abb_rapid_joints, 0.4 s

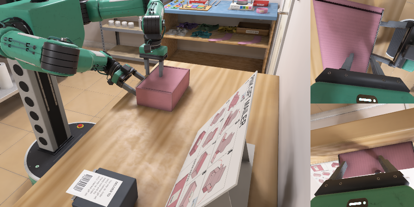R joints 95 19 -118 126 -160 94 120, 555 -36 43, 89 0 -46, 1 100 1, 100. L joints 96 18 -92 90 95 -89 -20, 599 14 94, 1 0 -100, -100 2 -1, 53. Torso joints 510. Base. Camera 994 -895 567, -34 77 -54, 92 38 -3
T_ROB_R: MoveAbsJ [94.6,18.7,-117.5,125.5,-160.0,94.4,119.8], vmax, fine, tool0;
T_ROB_R: g_MoveTo 100.4;
T_ROB_L: MoveAbsJ [95.5,18.4,-92.3,89.7,94.6,-89.5,-19.7], vmax, fine, tool0;
T_ROB_L: g_MoveTo 52.7;
Set_torso [510.5];
Set_base [0.0,0.0,0.0];

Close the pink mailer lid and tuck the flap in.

T_ROB_R: MoveAbsJ [98.1,20.9,-117.0,128.8,-155.9,92.6,114.6], vmax, fine, tool0;
T_ROB_R: g_MoveTo 94.4;
T_ROB_L: MoveAbsJ [97.2,18.6,-90.7,88.6,96.6,-92.0,-20.9], vmax, fine, tool0;
T_ROB_L: g_MoveTo 52.4;
Set_base [0.1,0.0,0.0];
